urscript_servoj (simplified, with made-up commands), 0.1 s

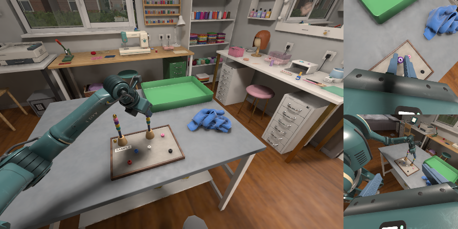R joints 24 66 30 122 -43 88 -44, 295 -256 434, 21 90 -38, 93 -6 37, 110. L joints 51 35 -39 97 -130 83 15, 591 186 154, 51 -23 -83, -40 -92 0, 17. Torso joints 382. Base. Camera 115 12 524, 79 11 -61, 14 -99 0
right: servoj([0.4158, 1.1437, 0.5290, 2.1223, -0.7489, 1.5367, -0.7658])
right: rq_move(0)
left: servoj([0.8958, 0.6156, -0.6893, 1.6904, -2.2714, 1.4422, 0.2676])
left: rq_move(216)
set_torso([0.382])
set_base([0.000, 0.000, 0.0000])

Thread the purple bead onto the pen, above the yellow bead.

left: servoj([0.8826, 0.6188, -0.6927, 1.6883, -2.2775, 1.4268, 0.2647])
left: rq_move(225)
